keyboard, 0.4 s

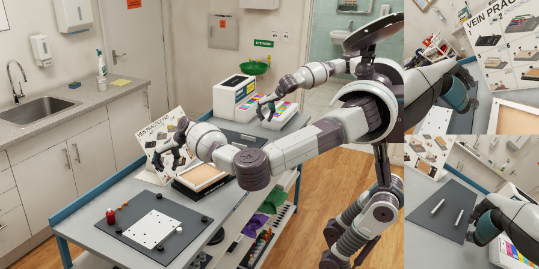R 351 859 1949, 0 100 -1, -83 0 56, 24, tips 21 35 153, 30 80 155, 6 80 154. L -186 882 1455, 0 100 0, 99 0 -10, 36, tips 22 -30 153, 33 -86 155, 9 -86 154. Base. Camera 1023, -1 44 90, 100 3 0

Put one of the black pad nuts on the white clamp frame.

B 0 54 0.0
